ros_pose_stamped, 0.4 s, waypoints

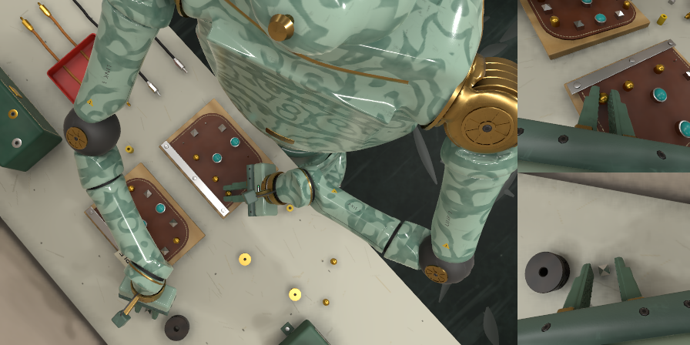R 600 -109 20, 55 5 -83, 9 -100 1, 30. L 282 -57 37, 36 -67 -64, -88 -47 -1, 14. Base. Camera 309 36 1125, -9 -5 -99, -44 90 -1
right_pose: {position: {x: 0.6004, y: -0.1093, z: 0.0200}, orientation: {x: -0.956, y: -0.047, z: -0.288, w: 0.010}}
right_gripper: {position: 0.0303}
left_pose: {position: {x: 0.2823, y: -0.0569, z: 0.0371}, orientation: {x: 0.776, y: -0.469, z: 0.363, w: 0.214}}
left_gripper: {position: 0.0137}
base: {forward: 0.0000, left: 0.0000, turn_left: 0.000}

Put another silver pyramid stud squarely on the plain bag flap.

right_pose: {position: {x: 0.6012, y: -0.1088, z: 0.0167}, orientation: {x: -0.956, y: -0.046, z: -0.289, w: 0.010}}
left_pose: {position: {x: 0.2821, y: -0.0569, z: 0.0348}, orientation: {x: 0.776, y: -0.469, z: 0.363, w: 0.214}}
left_gripper: {position: 0.0002}
